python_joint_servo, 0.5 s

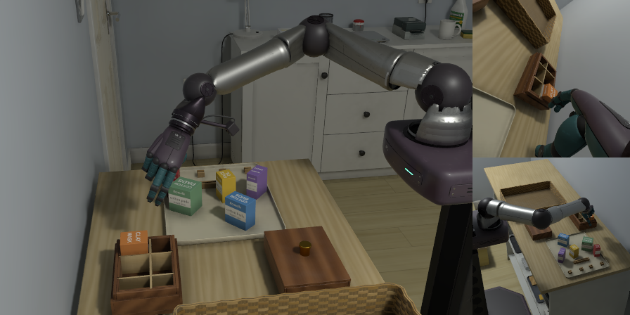R joints 53 81 77 82 -59 38 -64, 678 -34 130, 38 -12 -92, 31 95 0, 70, tips 15 4 125, 24 89 125, 6 89 125, -10 40 66, -22 39 60. Torso joints 725. Base. Camera 681 1018 725, -15 -88 -45, -99 16 0
arm.servo_j([0.922, 1.405, 1.336, 1.429, -1.032, 0.661, -1.123])
arm.gripper.move(0.070)
arm.move_thumb(0.015, 0.004, 0.125)
arm.move_index(0.024, 0.089, 0.125)
arm.move_middle(0.006, 0.089, 0.125)
arm.move_ring(-0.010, 0.040, 0.066)
arm.move_little(-0.022, 0.039, 0.060)
torso.move(0.725)
base.move(0.000, 0.000, 0.000)

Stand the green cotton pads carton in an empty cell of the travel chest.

arm.servo_j([1.175, 1.292, 1.196, 1.643, -1.121, 0.441, -0.872])
arm.move_ring(-0.010, 0.040, 0.065)
arm.move_little(-0.021, 0.039, 0.060)
